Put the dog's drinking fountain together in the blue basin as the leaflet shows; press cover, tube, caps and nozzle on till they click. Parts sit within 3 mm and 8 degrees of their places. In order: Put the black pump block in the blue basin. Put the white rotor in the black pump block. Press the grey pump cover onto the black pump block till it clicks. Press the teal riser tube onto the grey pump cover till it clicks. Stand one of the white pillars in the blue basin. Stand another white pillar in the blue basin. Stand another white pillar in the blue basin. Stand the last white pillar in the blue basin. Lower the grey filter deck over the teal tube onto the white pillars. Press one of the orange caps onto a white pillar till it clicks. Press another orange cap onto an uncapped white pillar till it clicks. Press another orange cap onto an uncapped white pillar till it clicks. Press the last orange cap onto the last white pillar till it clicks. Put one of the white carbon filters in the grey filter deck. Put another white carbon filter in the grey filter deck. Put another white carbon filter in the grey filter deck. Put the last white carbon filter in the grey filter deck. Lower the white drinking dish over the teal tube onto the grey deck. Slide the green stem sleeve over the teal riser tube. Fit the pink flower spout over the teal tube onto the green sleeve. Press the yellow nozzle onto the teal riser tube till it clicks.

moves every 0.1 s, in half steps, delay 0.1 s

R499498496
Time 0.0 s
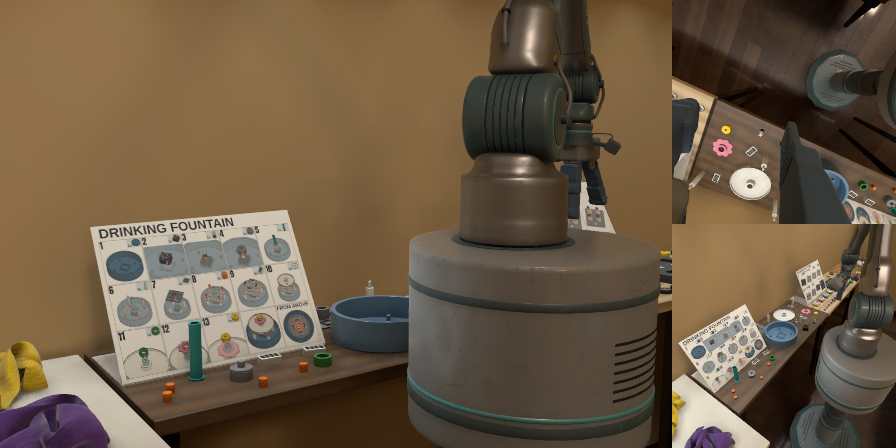C508 R619555621500600500427501432090e591419565

B501496500
B503485500
R502498501 B506470500
B509457500
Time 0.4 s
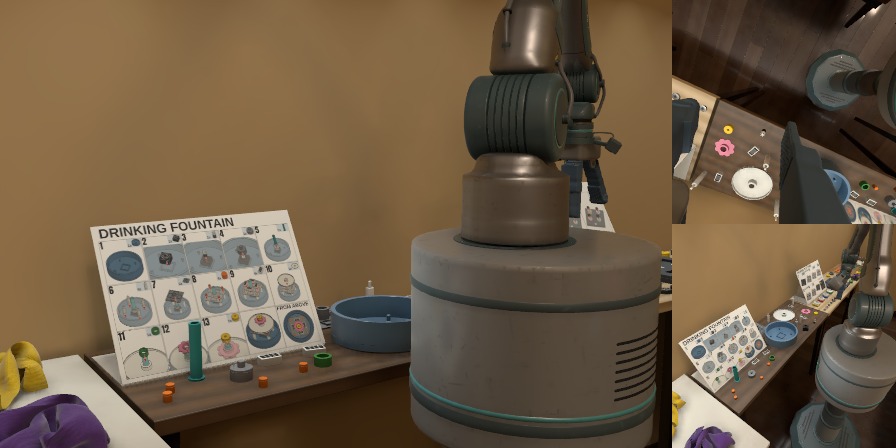C508 R621555623501600501427501432090e592419567

B511448500
B511444500
B511445500
B510451500
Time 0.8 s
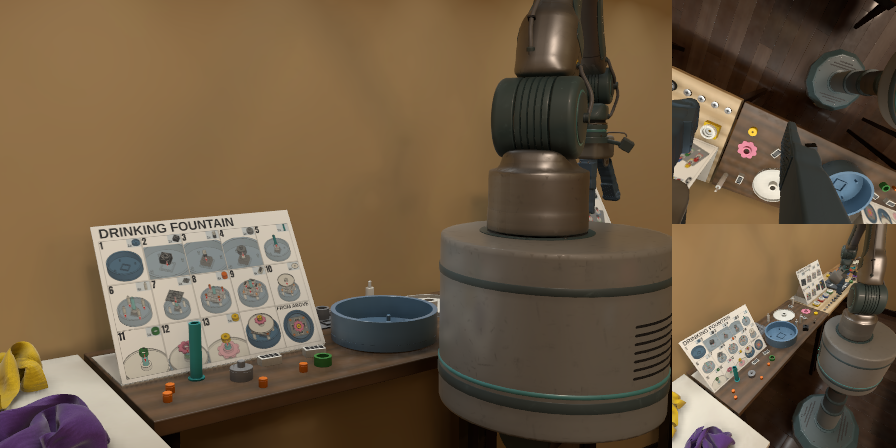C508 R635555643500600500427500432090e605419585

B508461500
B505474500
B502488500
hold
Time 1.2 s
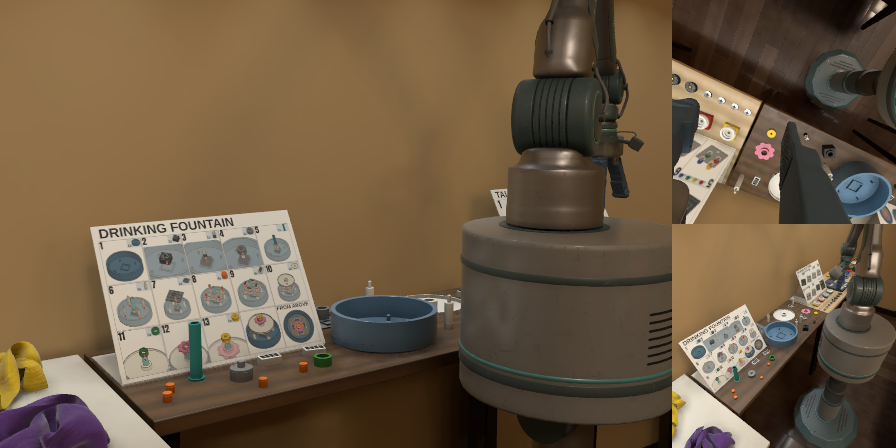C508 R644555655500600500427500432090e614419598

hold
hold
hold
hold
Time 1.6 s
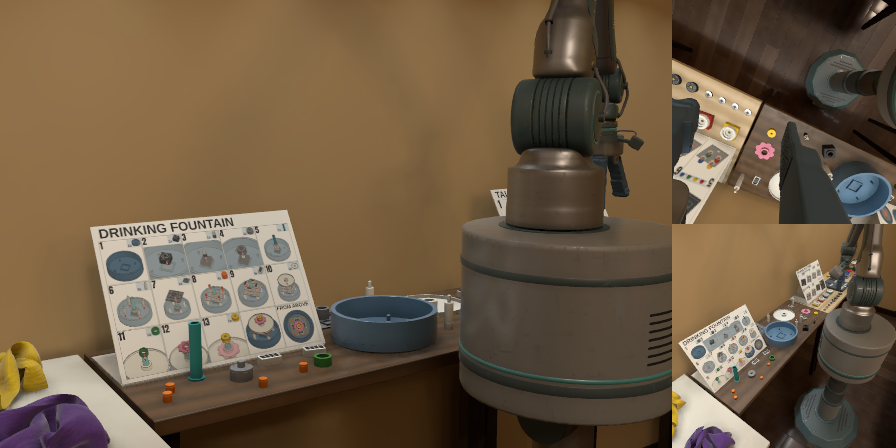C508 R643555655501600500427501432090e615419599

hold
hold
R490498494500498500465
R479502491500496500500
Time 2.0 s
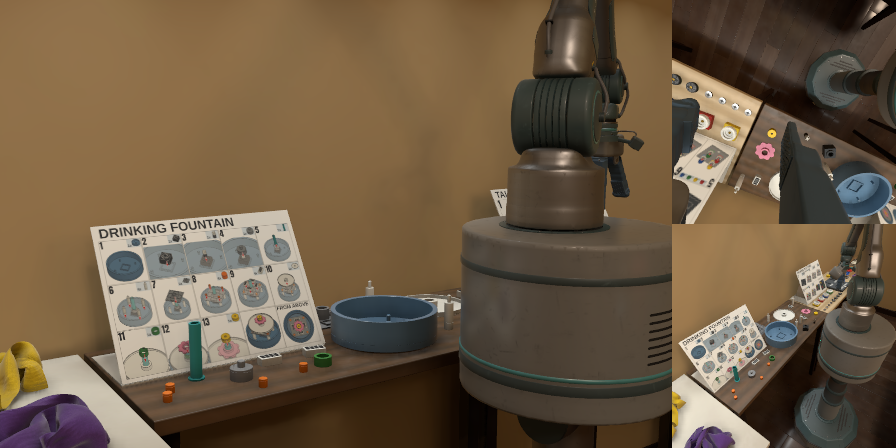C508 R643555655500600500427500431090e615419599

R459506486500494500500
R441508481500492500500
R421510476500488500500
R409512471500486500500
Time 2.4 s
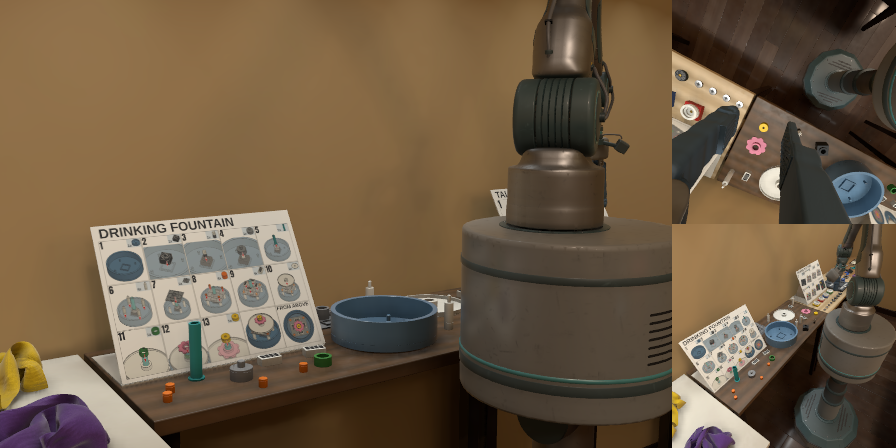C508 R633557652501600500431501428055e611418599

R403514470501486502500
R403514470501486502500
R403514470501486502500
R403516470501486502500
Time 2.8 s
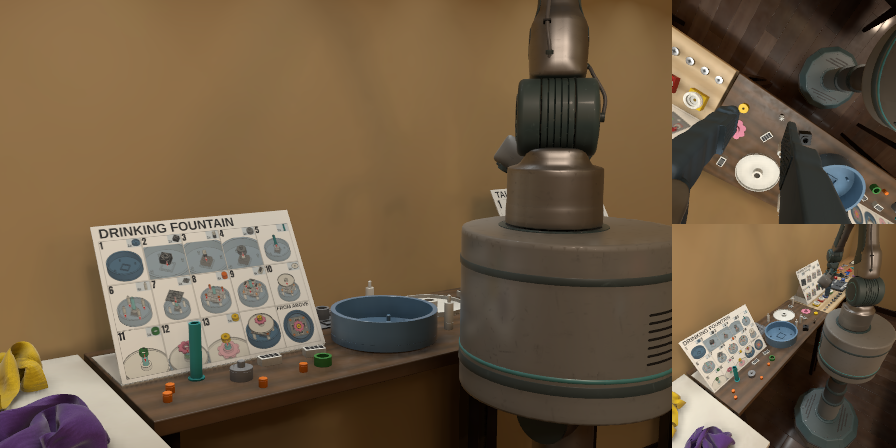C508 R612561646501600500439501421055e602415598

R402516468501486502500
R403518470501484502500
R408518473501486502500
R415518475501488502500
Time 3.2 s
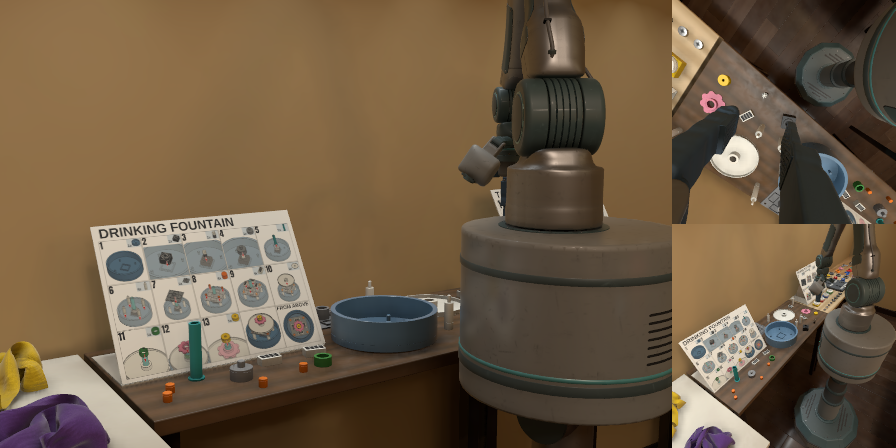C508 R591565641502600501448501414055e592415598

R430520478499490502500
R445520482499492504500
R466516489501494504500
R483510492
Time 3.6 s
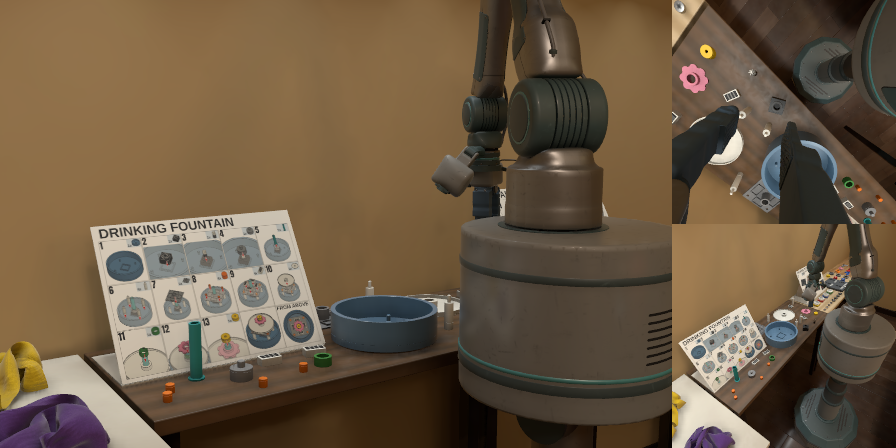C508 R577569637501600501454501411055e583417601

hold
hold
R499498498
hold
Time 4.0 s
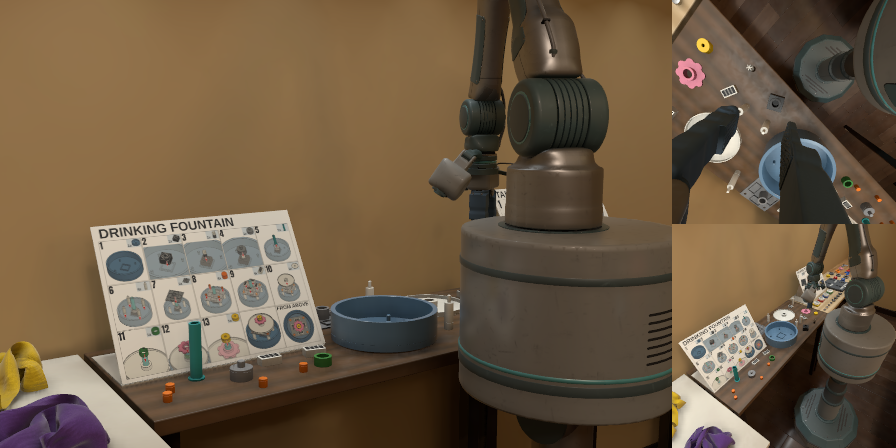C508 R576571637500600501455501411055e582418602

hold
hold
R501496496
hold
R499496496
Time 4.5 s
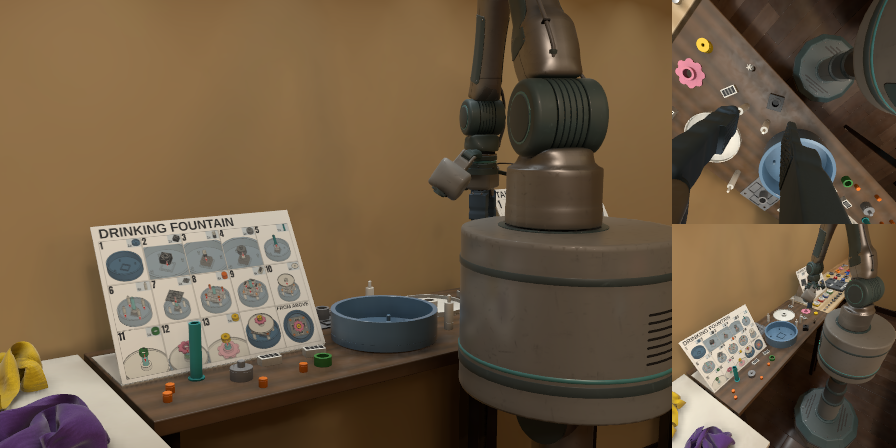C508 R576570637500600501455501411055e582418602

R499496496
hold
hold
R501502498
R499510498e499514502
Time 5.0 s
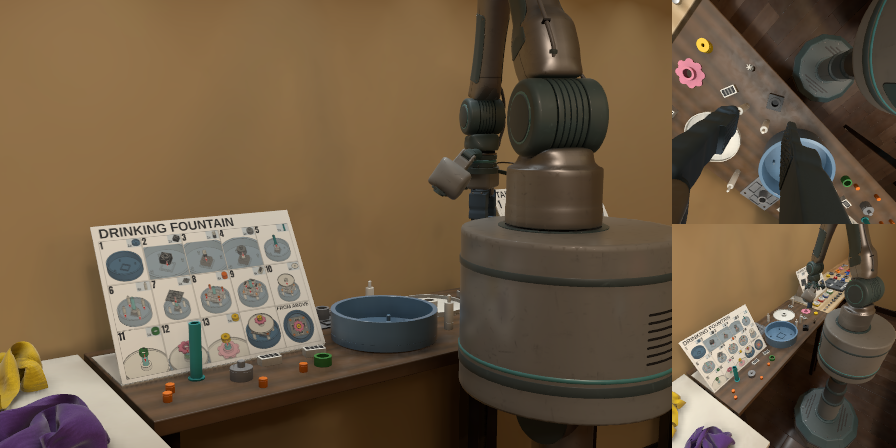C508 R576570636500600501455501411055e582417602

R499522498e498526501
R499534496e498538501
R501544496e498546507
R501548496e496548509
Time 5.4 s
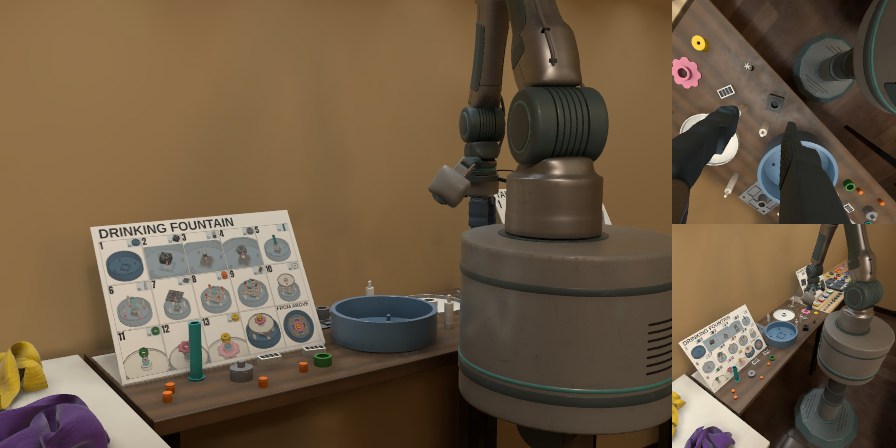C508 R576575636500600501455501411055e582422603

R499542498e497544505
R499538498500500500500e499542502
R499538498e499542502
R501540498e499542502
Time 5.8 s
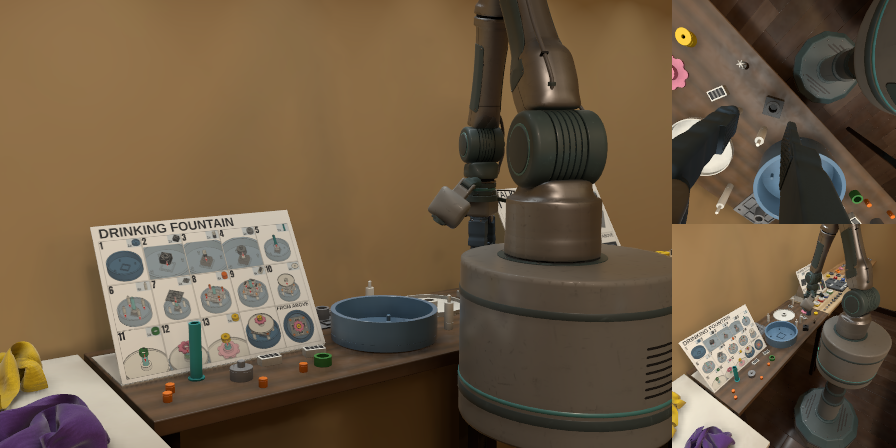C508 R576585636500600501455501411055e582432604

R501540498e498542501
R499538496e498542501
R499538496e498540501
R499536498e500540500
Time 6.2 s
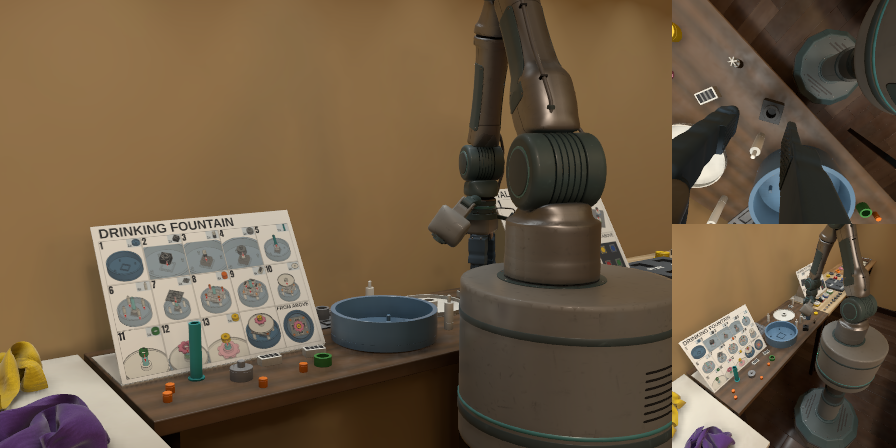C508 R576595636500600500455500411055e582441604

R501536498e500542500
R499536498e499540498
R499538498e498542501
R499536498e499540498
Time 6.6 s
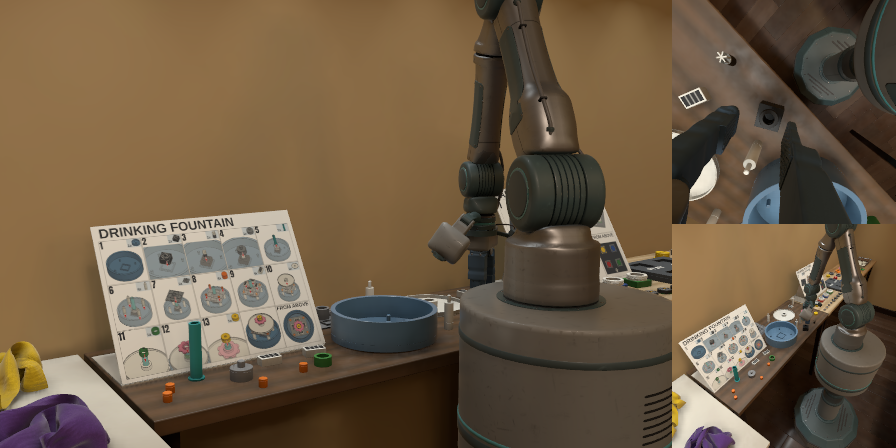C508 R576603636500600500455500411055e582449604

R501526498e501534487
R501512496e501520489
hold
hold
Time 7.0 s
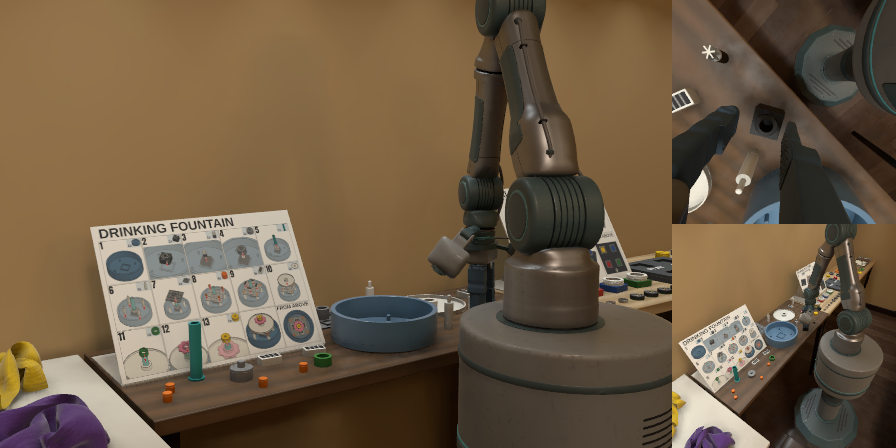C508 R576609636500600500455500411055e582456602

hold
hold
R499500498
R496506501
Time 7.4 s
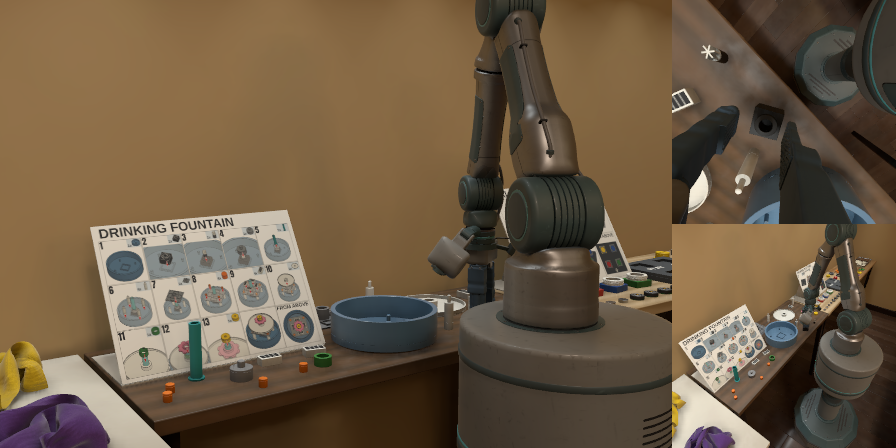C508 R576609636500600501455500411055e582456602

R493516504
R495532503500498500500
R501542502
R502534501
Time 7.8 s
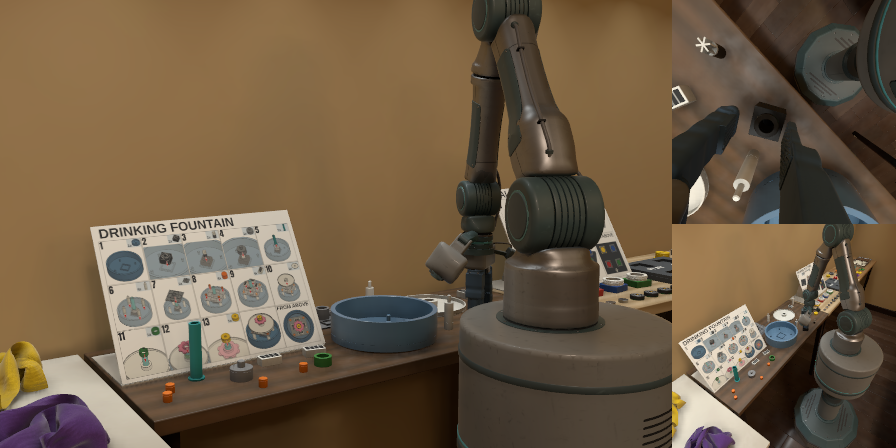C508 R575613637500600500455500411055e581459607

R502516499
R499504498
hold
hold
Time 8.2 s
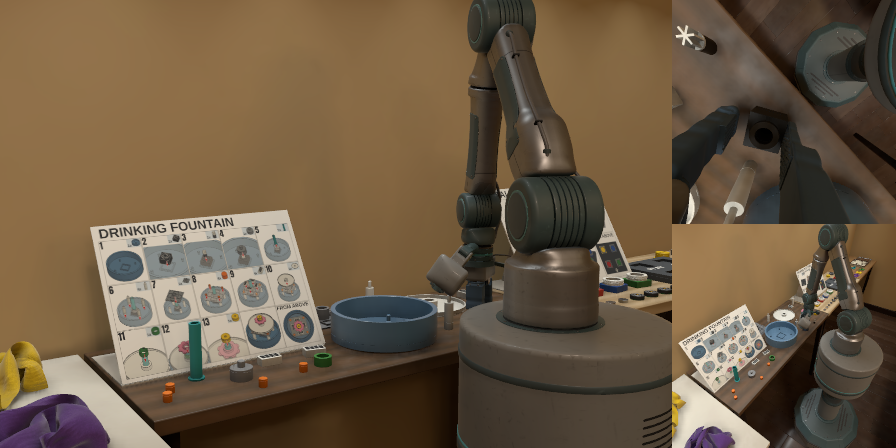C508 R575618638500600500456500410055e580463612

R499498498500500500460
R501498498500500500460
R501498498500500500460
R499498498500500500460
R499498498502500499490
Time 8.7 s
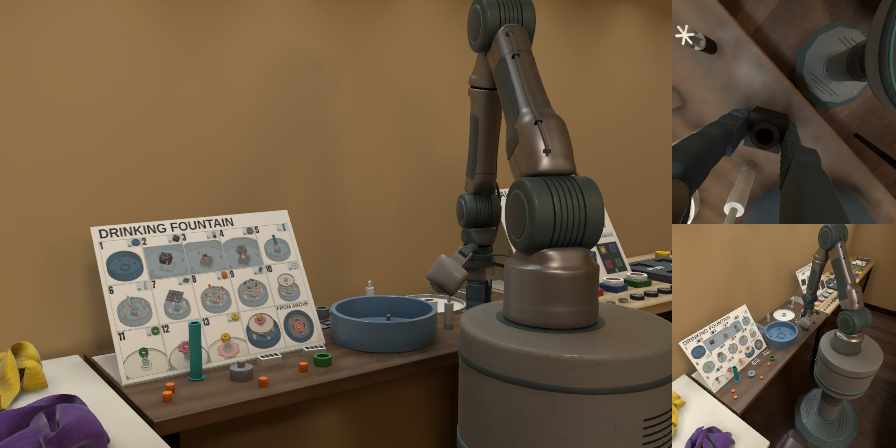C508 R575618638500600500456500410041e580463612

R499498498502500499490
R501498498500500500490
hold
R499498498
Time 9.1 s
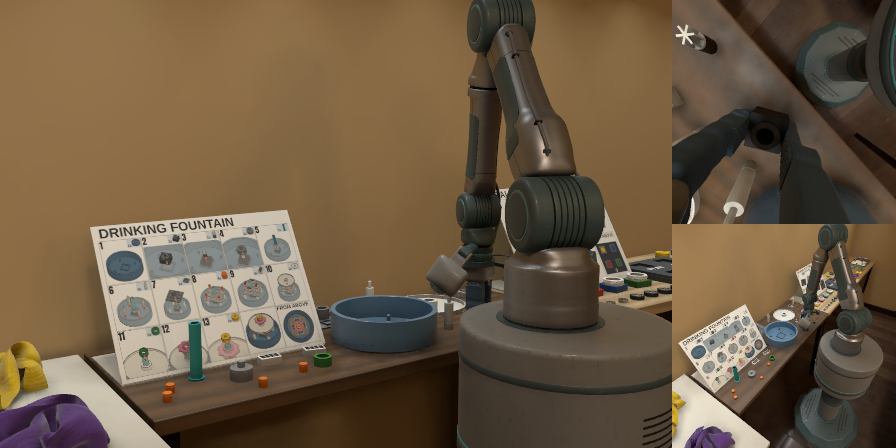C508 R575618638500600500456500410041e580463612

hold
hold
hold
hold
R499484498
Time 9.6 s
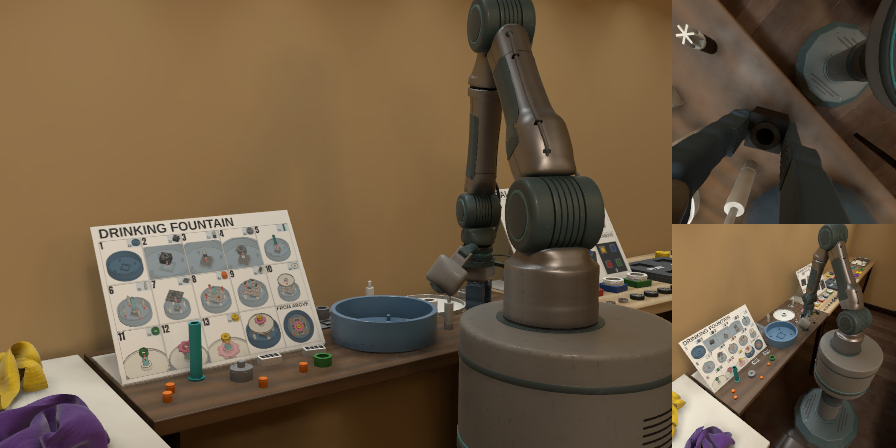C508 R575618638500600500456500410041e580463612

R497468497
R493450496500504500500
R482438496500506500500
R465430495500510500500
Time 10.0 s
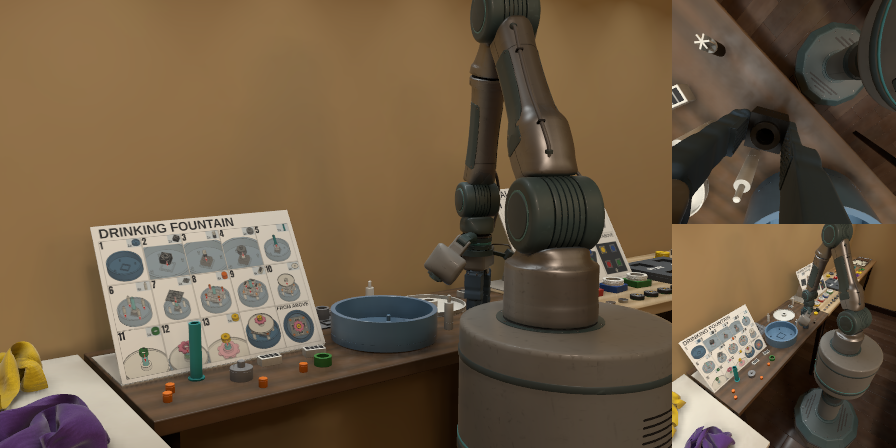C508 R574611638500600500454500411041e581459606

R447432494500514500500
R425444491500520500500
R408458490500526500500
R395476489499530502500
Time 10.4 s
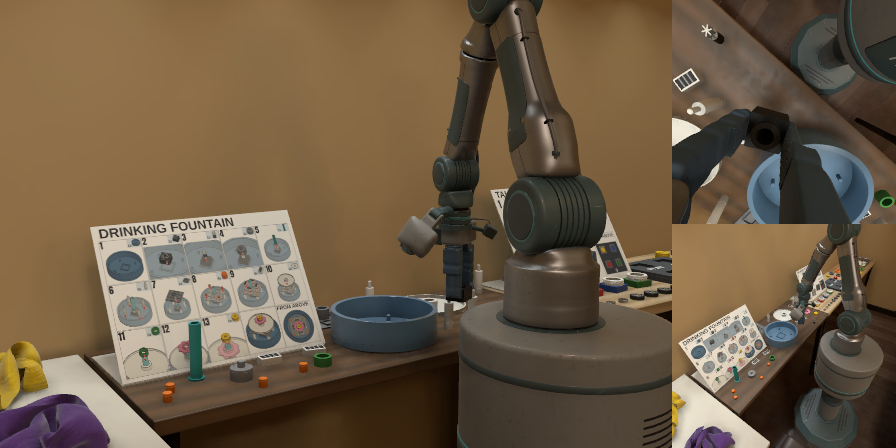C508 R561598636501600501443501418041e578452592

R391490488499530502500
R391502488499530502500
R395512487501530502500
R408528490501526504500
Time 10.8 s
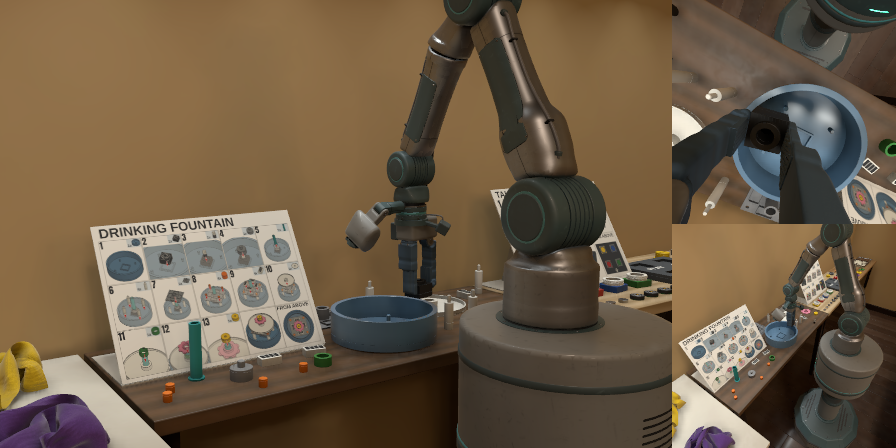C508 R538596634501600500426501433041e568453590

R423542490501522504500
R448552493499516502500
R470554496501508502500
R487540497501504502500
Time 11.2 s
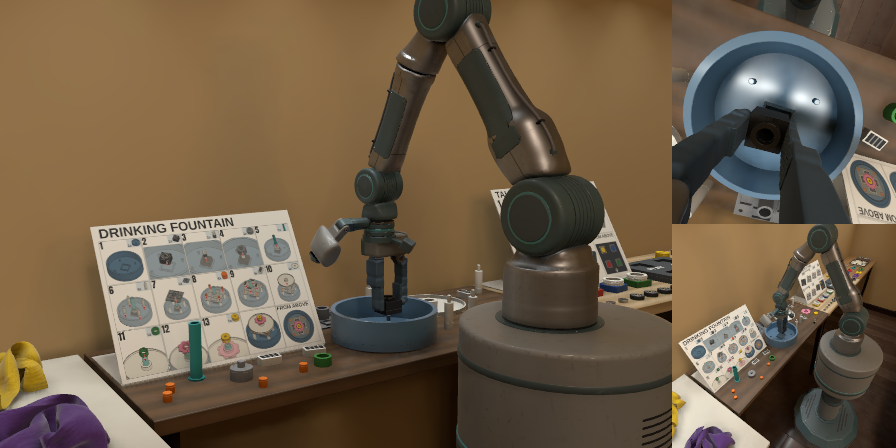C508 R524606633501600500417500444041e556459595

R497522497
hold
R502500499
hold
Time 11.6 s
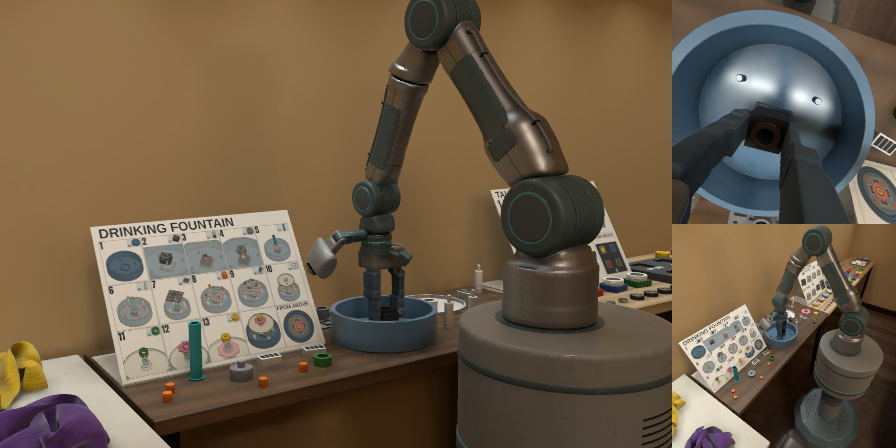C508 R522610633500600500416500445041e552462598

hold
hold
hold
hold
R502498499
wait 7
R499500498
R498504499
R499506498
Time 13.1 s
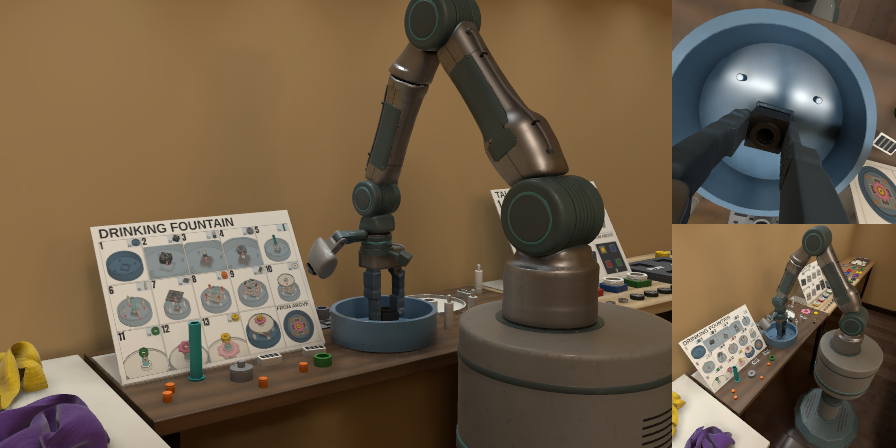C508 R522611633500600500416500445041e551463599

R501506498
R501506498
R502506499
R500504500
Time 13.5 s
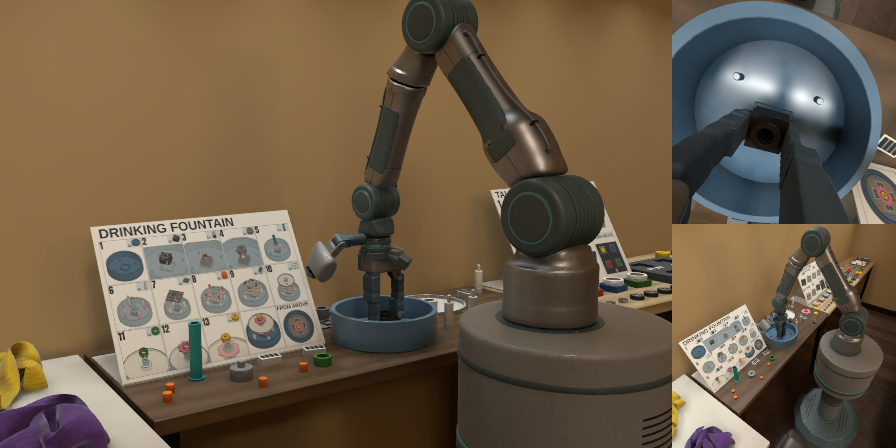C508 R522613633500600500416500445041e550464600

R502502499
R501500498
R501498498
hold
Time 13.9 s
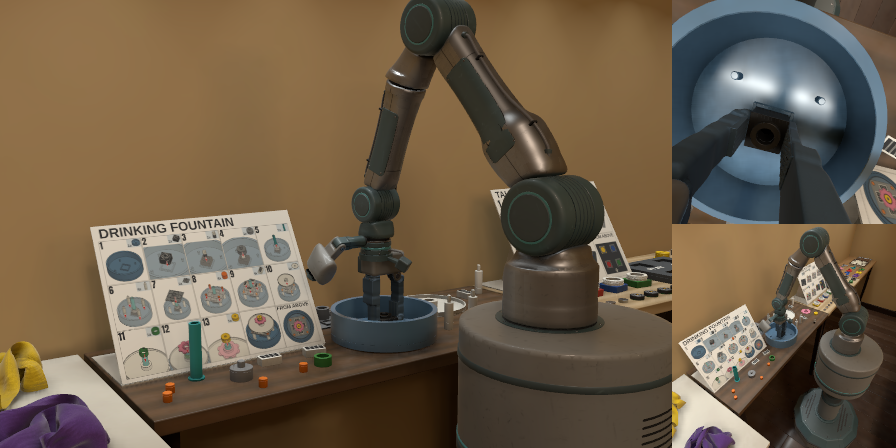C508 R522614633500600500416500445041e550464600

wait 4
R502498499500500500510
R502498499500500500509
hold
hold
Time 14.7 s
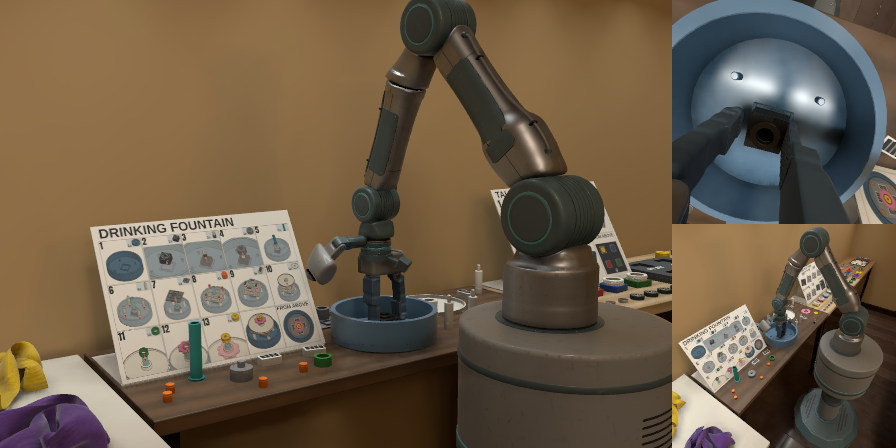C508 R522614633500600500416500445050e550464600

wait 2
R499494498
R499490498
R499476498
R501462498
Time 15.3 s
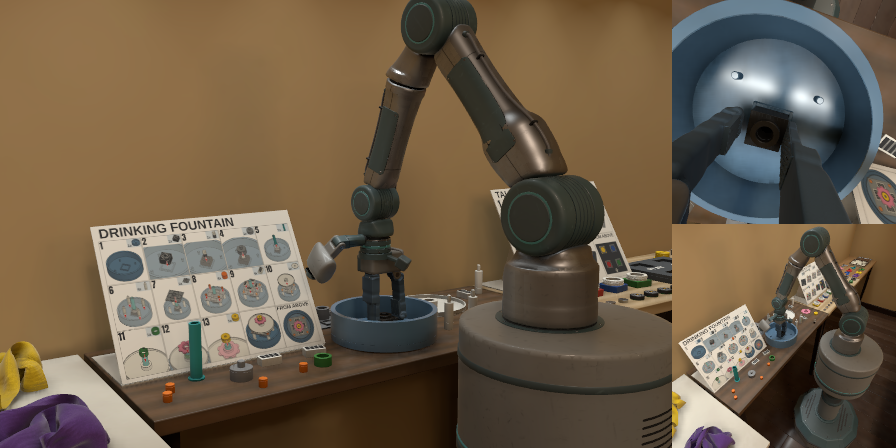C508 R522612633500600500416500445050e550464600

R508450500
R518448504500498500479
R540456510
R564466514500500500500
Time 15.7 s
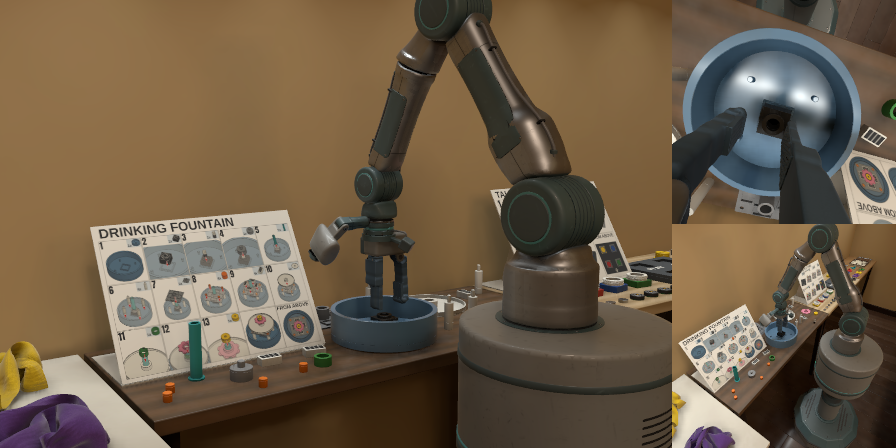C508 R525603633500600500417500444038e556459594

R586478518
R597486523
R602494524
R602498524
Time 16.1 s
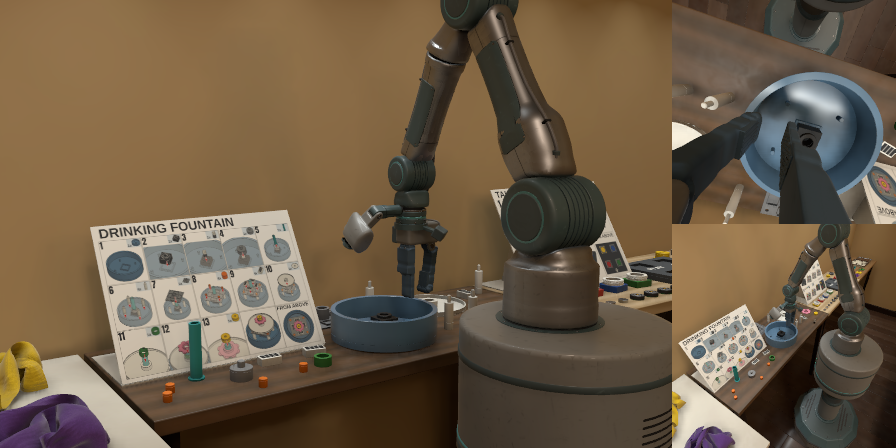C508 R543598638499600500417499445029e567454593

R602502524
R602506524
R602508524
R602510524
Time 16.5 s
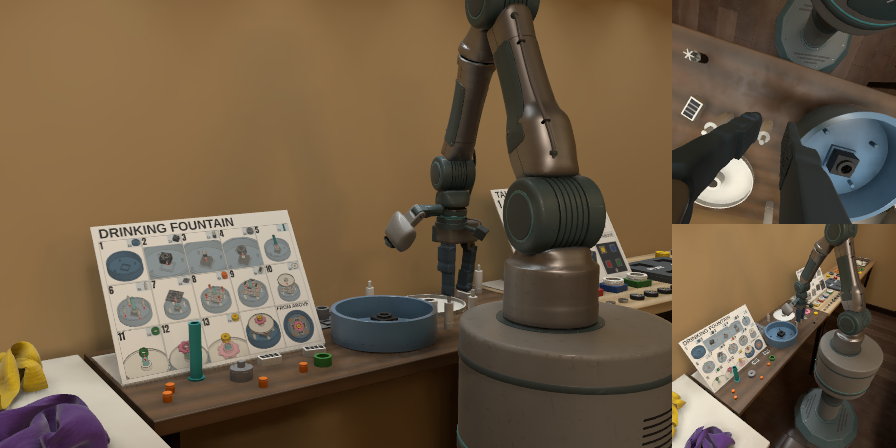C508 R565600643499600500417499445029e577454596

R600510525
R599514523
R595516522
R586520520502500499500
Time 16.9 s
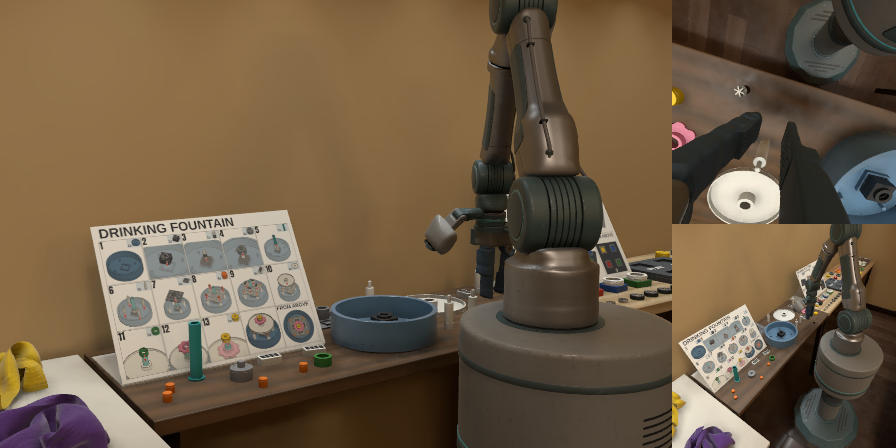C508 R586603649499600500417499445029e587455601

R569524517
R553526513
R531520506
R513512503
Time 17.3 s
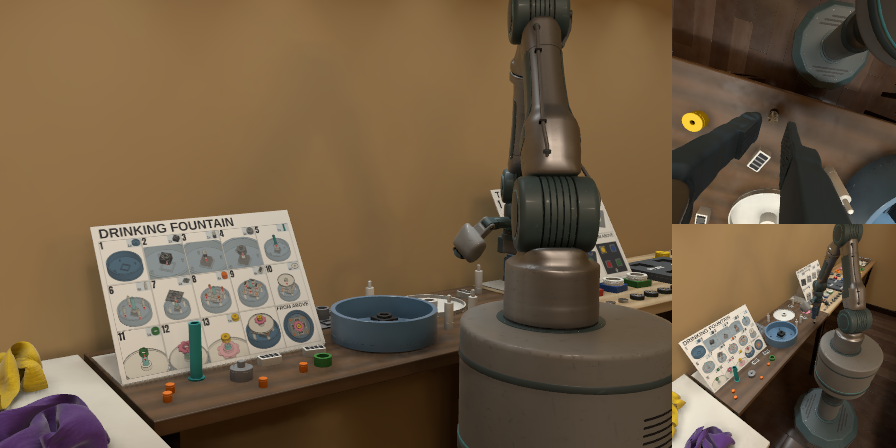C508 R600608653498600500417499445029e596459607

R504506499
hold
hold
hold
hold
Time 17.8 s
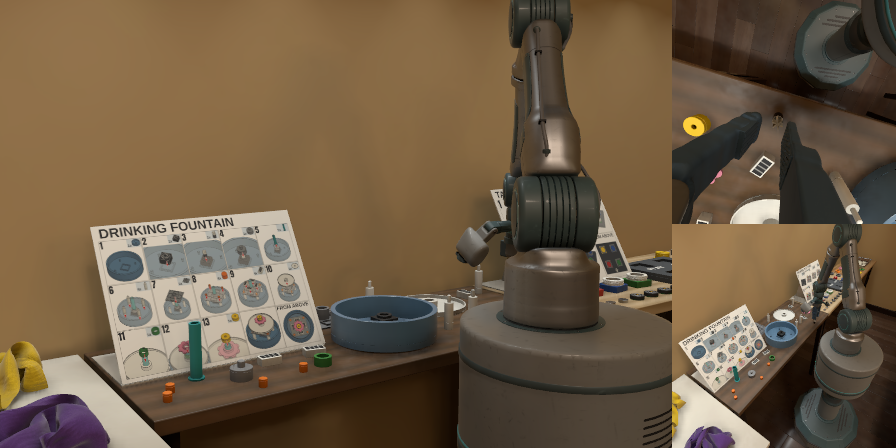C508 R601609653499600501417500445029e597460609

hold
R499496496
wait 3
R499498498
hold
hold
R501506496
R502516493
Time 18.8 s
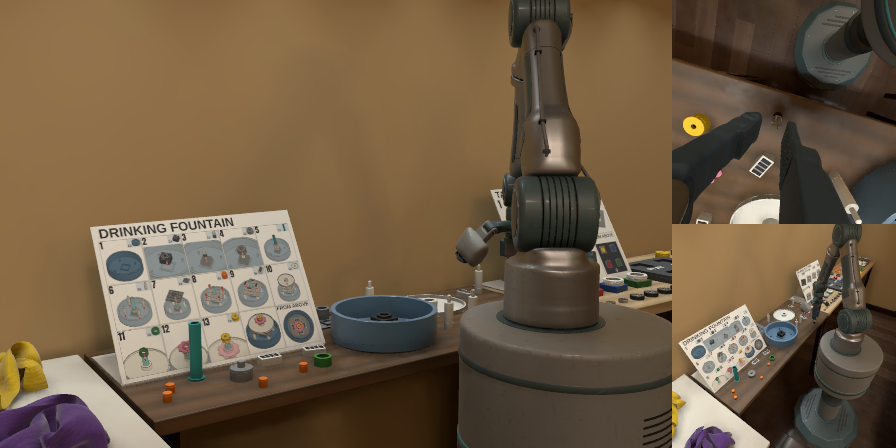C508 R601609653499600501417500445029e597460609

R503524495
R503528497
R504522499
R502512499
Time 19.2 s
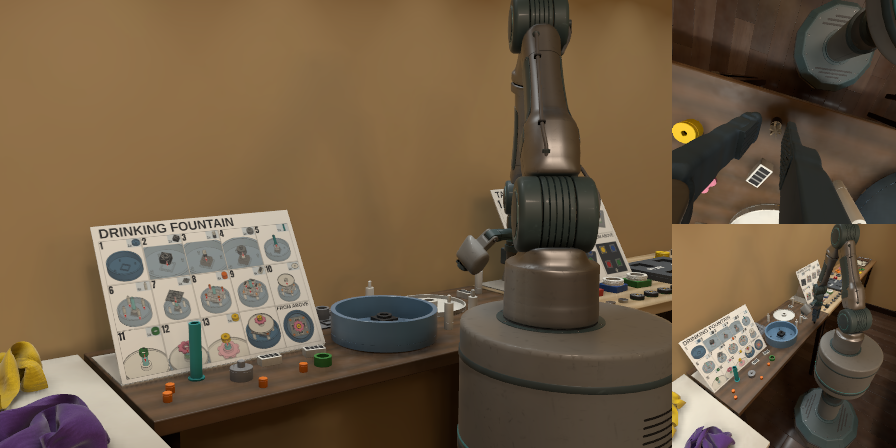C508 R601614652499600501417500445029e598463613

hold
hold
R501496498500502500483
hold
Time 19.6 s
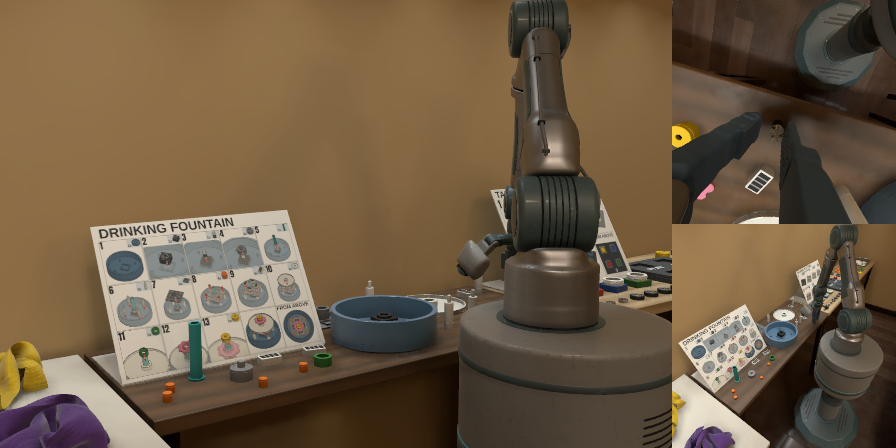C508 R602616652499600501417500445029e598464615

hold
R499498498
hold
hold
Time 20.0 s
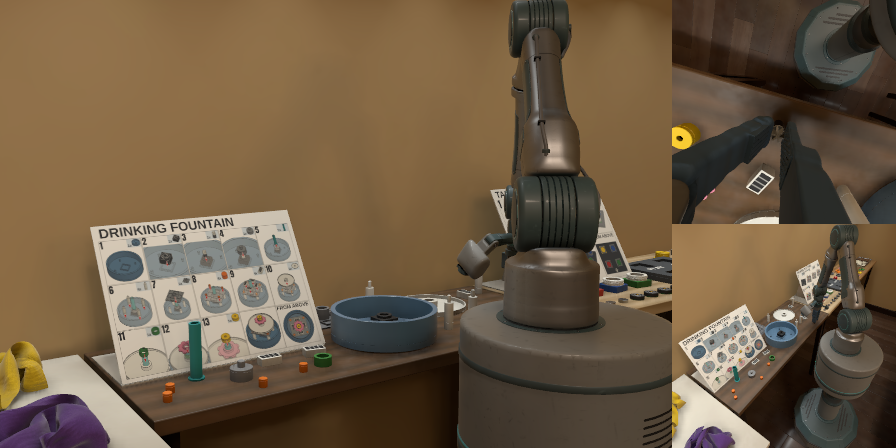C508 R602616653499600500416500445015e598464615

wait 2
R499488496
R495474495
R479454493502498499500
R462442490500496500500
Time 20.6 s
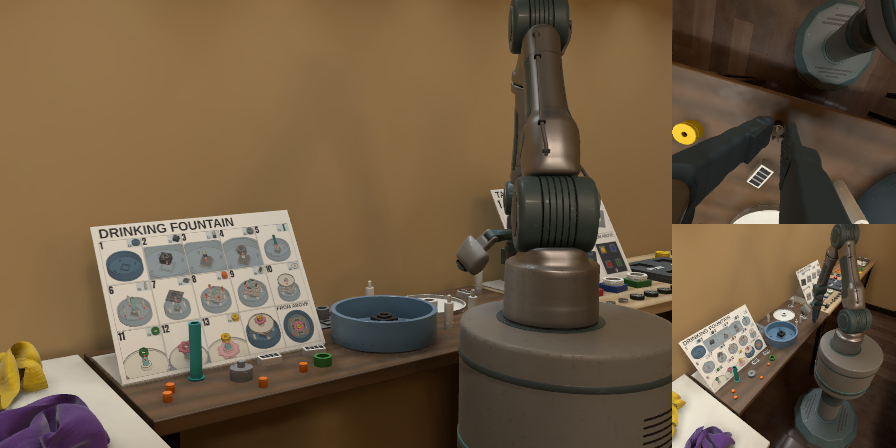C508 R601613652499600500416500445015e597463613

R437440482500494500500
R417448477498494501500
R404458474498494501500
R398466474499494502500
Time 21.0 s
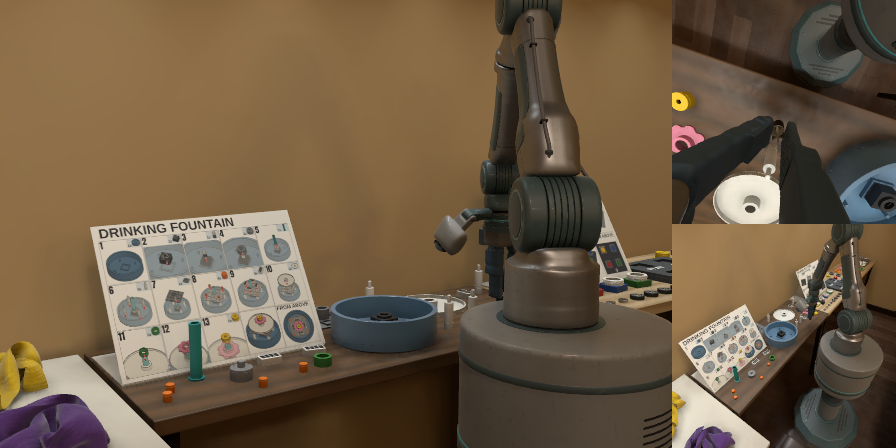C508 R586601649500600500418500442015e590455602

R395474472499492502500
R395478472499492502500
R393484473499492504500
R393486471499492504500
